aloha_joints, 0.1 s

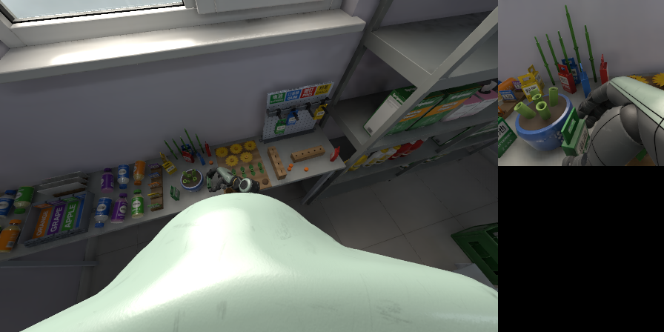R joints 10 -12 106 52 -67 -7, 482 140 874, -5 74 -67, 100 7 0, 57, tips 19 18 148, 31 94 150, 8 94 150, -14 48 79. Torso joints 716. Base. Camera 96 -9 1679, 50 -7 -87, -14 -99 0
[0.174, -0.206, 1.857, 0.903, -1.164, -0.114, 0.49, 0.019, 0.018, 0.148, 0.031, 0.094, 0.150, 0.008, 0.094, 0.150, -0.014, 0.048, 0.079, 0.716, 0.000, 0.000, 0.000]

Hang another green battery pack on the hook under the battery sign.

[0.174, -0.205, 1.857, 0.903, -1.164, -0.113, 0.43, 0.019, 0.022, 0.148, 0.031, 0.089, 0.150, 0.008, 0.089, 0.150, -0.014, 0.048, 0.079, 0.716, 0.000, 0.000, 0.000]
